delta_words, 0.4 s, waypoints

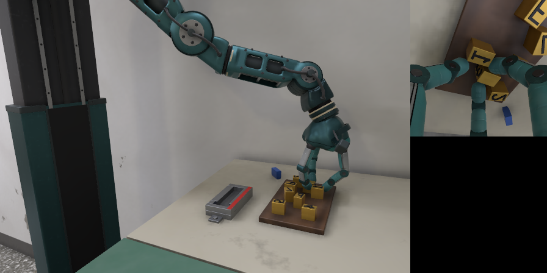R 250 270 661, -13 99 8, -83 -15 53, 28, tips 0 -22 152, 19 11 152, -19 11 152. Camera 1129, -1 22 98, 100 4 0

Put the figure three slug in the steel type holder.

R down 4 near 1 tipaway 0 close 6t500505500i500500500m503498500
